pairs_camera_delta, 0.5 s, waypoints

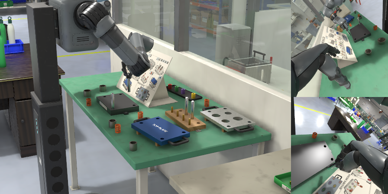R -94 -118 2386, -1 94 33, -82 -19 54, 0, tips 16 38 123, 24 48 123, 6 62 125, -14 43 56. L -208 -332 2695, 0 95 32, -64 -24 73, 96, tips 17 13 122, 29 -106 123, 6 -107 125, -18 -107 121. Base. Camera 828, -1 -94 -33

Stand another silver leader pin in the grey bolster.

R: position x=-51 y=+7 z=+44 rotation rx=+0.6 ry=-2.2 rz=-0.8 grip=-1 thumb thumb_x=+5 thumb_y=+21 thumb_z=-9 index index_x=-1 index_y=-7 index_z=-3 middle middle_x=+0 middle_y=-17 middle_z=-9 ring ring_x=+0 ring_y=+0 ring_z=+0 | L: position x=+0 y=+0 z=+0 | base forward=+0 left=+0 turn_left=+0.0
